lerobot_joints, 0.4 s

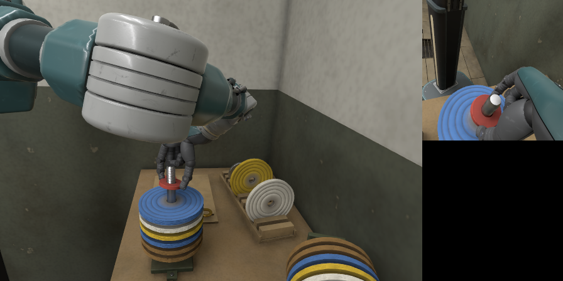R joints 80 67 -97 109 121 -81 -75, 340 -212 224, -26 -12 -96, -43 90 0, 32, tips 16 15 125, 15 79 126, 6 44 64, -10 43 58, -22 42 52. Torso joints 777. Base. Camera 135 -718 527, 48 80 -36, 86 -50 4
{"j1.pos": 80.1, "j2.pos": 67.1, "j3.pos": -97.2, "j4.pos": 109.0, "j5.pos": 121.4, "j6.pos": -81.3, "j7.pos": -75.2, "grip.pos": 33, "thumb_x.pos": 15.8, "thumb_y.pos": 14.9, "thumb_z.pos": 124.8, "index_x.pos": 14.7, "index_y.pos": 79.1, "index_z.pos": 125.6, "middle_x.pos": 6.5, "middle_y.pos": 44.3, "middle_z.pos": 64.1, "ring_x.pos": -10.4, "ring_y.pos": 42.8, "ring_z.pos": 57.7, "little_x.pos": -21.7, "little_y.pos": 41.6, "little_z.pos": 52.5, "t1.pos": 777.3, "forward.pos": 0.0, "left.pos": 0.0, "turn_left.pos": 0.0}

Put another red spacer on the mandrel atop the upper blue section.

{"j1.pos": 77.5, "j2.pos": 60.7, "j3.pos": -100.3, "j4.pos": 101.4, "j5.pos": 122.2, "j6.pos": -84.3, "j7.pos": -73.7, "grip.pos": 17, "thumb_x.pos": 16.1, "thumb_y.pos": 22.2, "thumb_z.pos": 124.3, "index_x.pos": 15.9, "index_y.pos": 71.6, "index_z.pos": 124.5, "middle_x.pos": 6.5, "middle_y.pos": 44.3, "middle_z.pos": 64.0, "ring_x.pos": -10.6, "ring_y.pos": 43.0, "ring_z.pos": 57.6, "little_x.pos": -21.3, "little_y.pos": 41.7, "little_z.pos": 52.4, "t1.pos": 777.0, "forward.pos": 0.0, "left.pos": 0.0, "turn_left.pos": 0.0}
